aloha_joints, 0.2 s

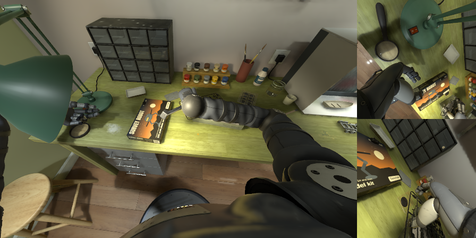R joints 54 40 -64 129 11 -103 56, 521 -175 51, 29 -30 -91, 96 4 29, 79, tips 15 -1 124, 24 94 125, 7 94 125, -10 40 66, -22 39 60. L joints 39 46 -13 102 88 -97 113, 526 219 120, 1 -96 -27, -30 -26 92, 28, tips 15 -25 124, 23 -67 126, 6 -68 126, -10 -40 66, -21 -39 59. Torso joints 513. Camera 123 -20 468, 60 -17 -78, -27 -96 0
[0.672, 0.801, -0.228, 1.772, 1.534, -1.688, 1.975, 0.29, 0.015, -0.025, 0.124, 0.023, -0.067, 0.126, 0.006, -0.068, 0.126, -0.010, -0.040, 0.066, -0.021, -0.039, 0.059, 0.949, 0.699, -1.110, 2.246, 0.191, -1.797, 0.985, 0.83, 0.015, -0.001, 0.124, 0.024, 0.094, 0.125, 0.007, 0.094, 0.125, -0.010, 0.040, 0.066, -0.022, 0.039, 0.060, 0.513]

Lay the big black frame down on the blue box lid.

[0.672, 0.802, -0.228, 1.773, 1.534, -1.688, 1.975, 0.29, 0.015, -0.025, 0.124, 0.023, -0.067, 0.126, 0.005, -0.067, 0.126, -0.010, -0.040, 0.066, -0.021, -0.039, 0.059, 0.949, 0.699, -1.110, 2.246, 0.191, -1.798, 0.985, 0.82, 0.015, 0.000, 0.124, 0.024, 0.094, 0.125, 0.007, 0.094, 0.125, -0.010, 0.040, 0.066, -0.021, 0.039, 0.060, 0.513]
